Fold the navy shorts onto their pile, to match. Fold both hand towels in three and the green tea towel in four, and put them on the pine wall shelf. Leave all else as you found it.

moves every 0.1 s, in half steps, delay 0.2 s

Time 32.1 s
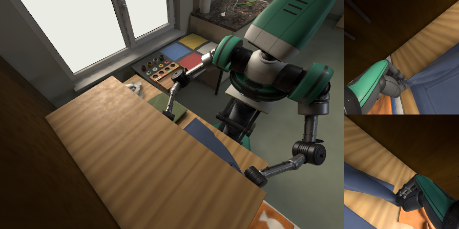C555 R469714335500600500433500426000t517536624i522550626m505546625r487547621l472549609e503674437 L551712268500600500568499574000t515467624i522450625m504453625r488453622l472451610e645681315

L502500501
hold
hold
hold
hold
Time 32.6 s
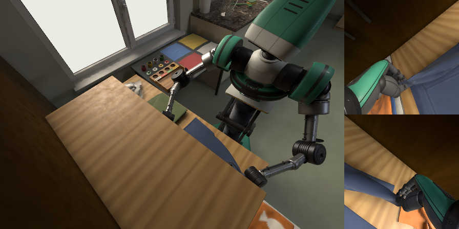C555 R469713335500600499433500426000t517536624i522550626m505546625r487547621l472549609e503673437 L551712268500600500568500574000t515467624i522450625m504453625r488453622l472451610e645680315

B493500500
B479500500
B466500500
B462500500
B468500500
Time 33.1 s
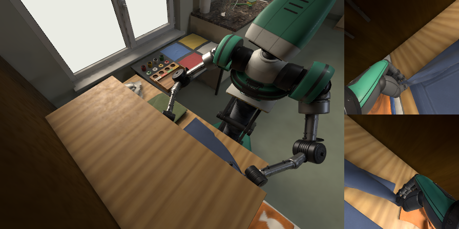C555 R473714340500600500433500426000t517536624i522550626m505546625r487547621l472549609e508673443 L555713272501600501568499574000t516467624i522450625m504453625r488453622l472451610e650680321

hold
hold
hold
R496506494
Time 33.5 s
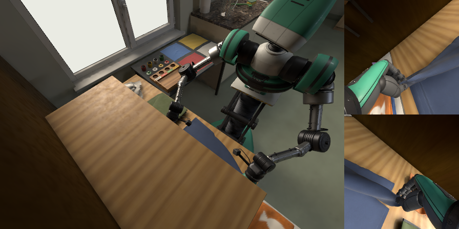C555 R479712347499600499433499426000t517536624i522550626m505546625r487547621l472549609e513673449 L562711280500600500568500574000t515467624i522450625m504453625r488453622l472451610e655680327

Li496527485
L505490508499500502500
hold
hold
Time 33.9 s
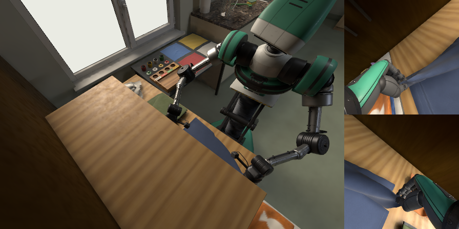C555 R479713347500600499433499426000t517536624i522550626m505546625r487547621l472549609e513673449 L561712280500600500568500574000t515467624i521450626m504453625r488453622l472451610e655680327

hold
hold
L504496501
L501498503
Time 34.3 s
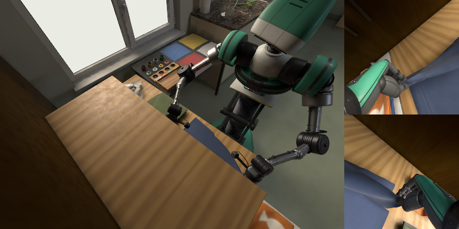C555 R479713346500600500433500426000t517536624i522550626m505546625r487547621l472549609e513673449 L561712279500600500568500574000t515467624i521450626m504453625r488453622l472451610e655680327

hold
R500498500 L500500500
R505488504
R510474508 L504498501
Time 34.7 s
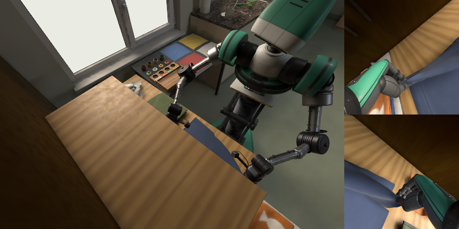C555 R479713347500600499433500426000t517536624i522550626m505546625r487547621l472549609e513673449 L561712279500600500568500574000t515467624i521450626m504453625r488453622l472451610e655680327

R514462514 L507498505
R518454520 L511500506
R523450524 L510502508
R528454528 L512502509
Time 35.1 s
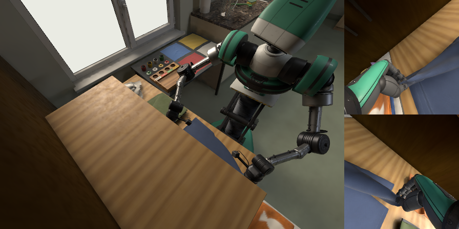C555 R482705350500600499433499426000t517536624i522550626m505546625r487547621l472549609e512672452 L562712280500600500568500574000t515467624i521450625m504453625r488453622l472451610e656680327

R531462531 L513502511
R532474533503502499500 L513504511
R533488536 L512506513
R535498537 L514508514498502499500
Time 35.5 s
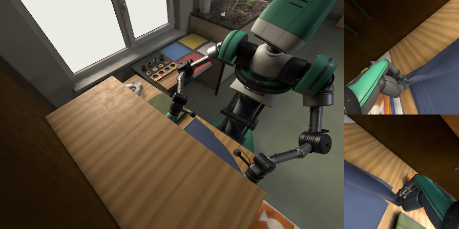C555 R487699355500600499432499427000t517536624i522550626m505546625r487547621l472549609e511670457 L564713282500600500568500574000t515467624i521450625m504453625r488453622l472451610e659681328

R538508542 L517512517
R540512543 L516514519500500500500
R541516543 L517516517
R541518543 L517516517
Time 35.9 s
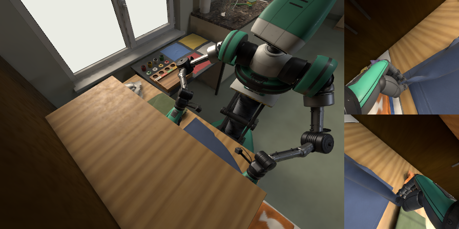C555 R495700363500600500432500427000t517536624i522550626m505546625r487547621l472549609e511670466 L567715285500600500568500573000t515467624i521450625m504453625r488453622l472451610e663683329

R538520540e504486546 L515516516
R537524539 L514514514
R533528536 L513514511
R532534535 L511516511
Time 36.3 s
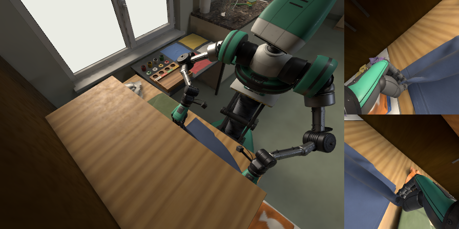C555 R503704371500600499432500427000t517536624i522550626m505546625r487547621l472549609e512667475 L570719289500600500568500573000t515467624i521450625m504453625r488453622l472451610e667684331

R530536533 L509516510
R529538532 L510514508
R526538529 L508512507
R521536523 L506510507
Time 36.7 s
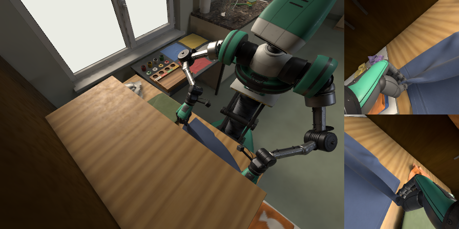C555 R509712378500600500432500427000t517536624i522550626m505546625r487547621l472549609e514666482 L572722291500600500568500573000t515467624i521450625m504453625r488453622l472451610e670685332

R515528516 L505508504
R508520512
R504508506 L503502499
hold
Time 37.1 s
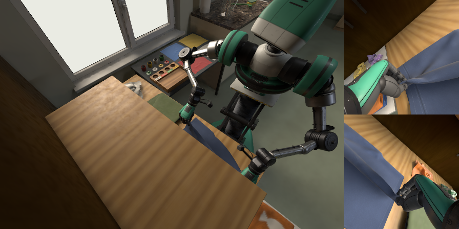C555 R512718382500600500432500427000t517536624i522550626m505546625r487547621l472549609e515666485 L573724292500600500568500573000t515467624i521450625m504453625r488453622l472451610e671685333

hold
hold
R503504503 L504502501
R506510507 L505506504
R510518512 L506512507
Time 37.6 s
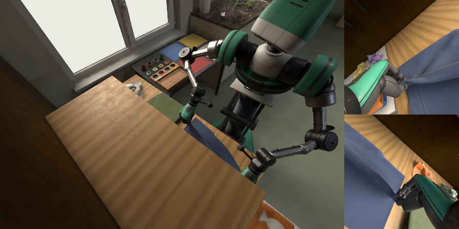C555 R513718382500600500432500427000t517536624i522550626m505546625r487547621l472549609e516666486 L573724292500600500568500573000t515467624i521450625m504453625r488453622l472451610e671685333

R513522516500498500500 L508514507
R518528520 L509518510
R521530518 L511518511
R520534520 L511520511
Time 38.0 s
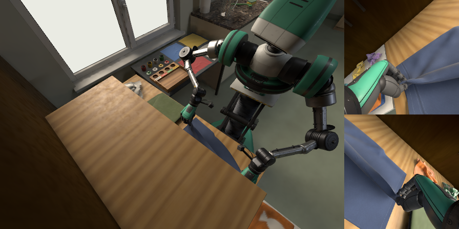C555 R515723385500600500432500426000t517536624i522550626m505546625r487547621l472549609e516665488 L575727293500600500568500573000t515467624i521450625m504453625r488453622l472451610e673686334

R520534520 L511520511
R518530520 L509518510
R515526516 L508516507
R510520512 L507510505
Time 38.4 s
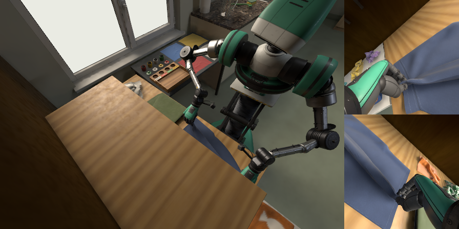C555 R519730389500600500433500426000t517536624i522550626m505546625r487547621l472549609e518666490 L577731296500600500568500573000t515467624i521450625m504453625r488453622l472451610e676687336

R507516509 L505508504
R504508506 L504504501
L502502501
hold
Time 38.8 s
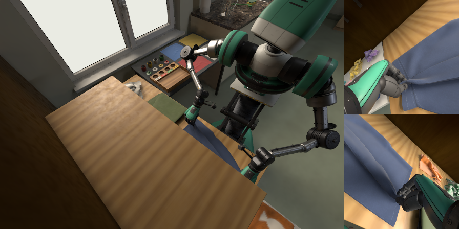C555 R521733390500600500433500426000t517536624i522550626m505546625r487547621l472549609e519666491 L578733296500600500568500573000t515467624i521450625m504453625r488453622l472451610e677687336

R499500502502500501500
hold
hold
Rt504541477r500501500l500501500 Lt506456477i496526486
Rt502531486i497483492m500496496r499506501l499506501 Lt504466485i498516492m501504496r499494500l499495500
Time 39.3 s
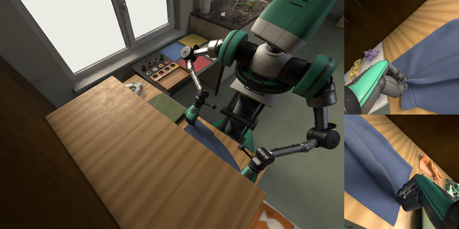C555 R521733390500600500433500426000t517536624i522550626m505546625r487547621l472549609e519666491 L578733296500600500568500573000t515467624i521450625m504453625r488453622l472451610e677687336

Rt499507497i499505500m499513501r500511501l499515501 Lt501490496i499496499m500489499r499486501l498485501
Rt498489501i499517500m500521501r499521501l500521501 Lt500508500i499483501m500482501r500478500l500479500
Rt497485501i499518499m500518500r500515500l501516500 Lt500512501i500481500m501485500r500482500l501482500
Rt497481502i499517498m500514499r501509499 Lt500515502i500482499m501483500r501489499l502492499
Rt499492500i500507499m500506499r501506499l501504499 Lt500507501i500492499m500492500l501496499
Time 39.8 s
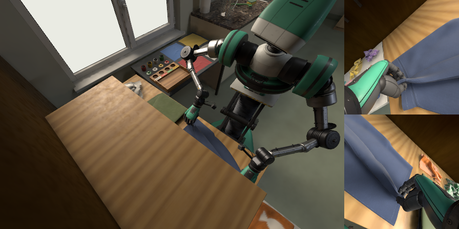C555 R521733391500600500432500426024t515527624i521567626m504566626r487566622l472569610e519666491 L578733296500600500568500573024t515473624i521433626m504435626r487432622l472430610e677687336

Rt500499500i500501500 Lt500501500i500499500m500497500
hold
Rl500501500 Li500502500
hold
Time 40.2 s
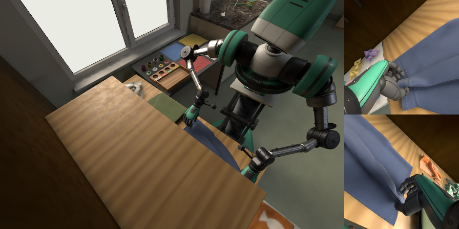C555 R521733391500600500433500426033t515523624i521571625m504570625r488570621l473572609e519666491 L578733296500600500568500573033t515477625i521429626m504430625r488430622l472428609e677687336

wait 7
R503502503 L503502503
R509502505 L506502507
R514504509 L512504513
R515504512498502499500 L515504516
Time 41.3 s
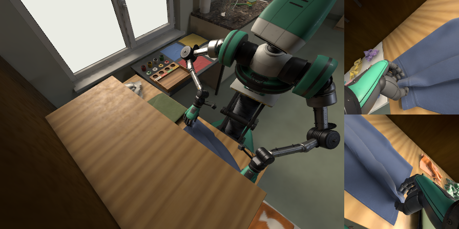C555 R522733391500600500432500426032t515524624i521570625m504570625r488571621l472572609e519666491 L578733297500600500568500573031t515477625i521430625m504430625r488430622l472428609e677687337

R517502517 L519504522
R520500520 L521500525
R522500521 L522500525
R526500522 L521500523
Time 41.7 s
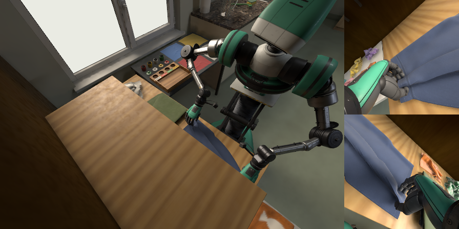C555 R525734394500600499432500427032t515524624i521570625m504570625r488571621l472572609e519665493 L582734301500600500568500573031t515477625i521430625m504430625r488430622l472428609e682687338

R525498524 L521500523e525490501
R523500524 L523500524
R523500524 L522498525
R522498525 L521498525
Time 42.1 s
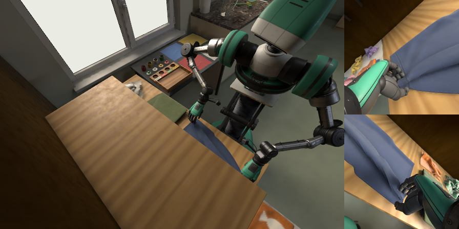C555 R530734399500600499432500427032t515524624i521570625m504570625r488571621l472572609e520662496 L586734306500600500568500573031t515477625i521430625m504430625r488430622l472428609e687685339

R523496524 L519498522
R520498520 L516500521
R516500515 L511500515
R511500511 L509500510
